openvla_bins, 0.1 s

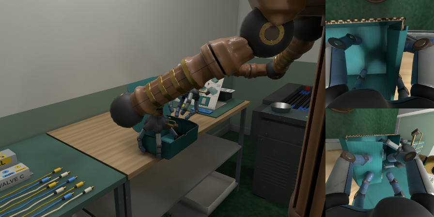R 91 25 1407, -39 88 -27, -88 -44 -17, 66, tips 0 -43 179, 44 0 178, 0 43 179, -43 0 179. L -26 197 1321, 0 95 32, 11 32 -94, 127, tips 0 69 179, 79 0 179, 0 -78 179, -68 0 179. Base. Camera 642, -1 -94 -33

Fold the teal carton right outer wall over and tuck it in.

128 129 130 131 128 127 75 128 130 127 127 128 127 128 127 128 130 129 127 128 128 128 128 128 128 170 128 128 128 128 128 128 128 129 128 128 128 128 128 128 128
